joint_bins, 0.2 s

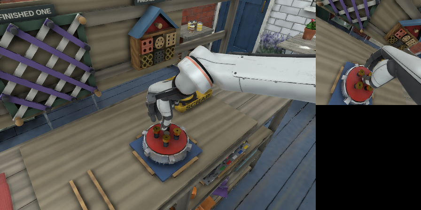R joints -10 -5 111 -33 49 22, 599 69 154, -1 1 -100, 97 -23 -1, 30, tips 21 41 176, 33 92 178, 9 92 178, -14 58 90, -30 56 82. Torso joints 403. Base. Camera 238 390 614, 59 -51 -63, -63 -77 3

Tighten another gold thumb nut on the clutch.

143 127 129 177 116 54 57 128 128 128 128 128 128 128 128 128 128 128 130 127 128 129 128 128 128 128
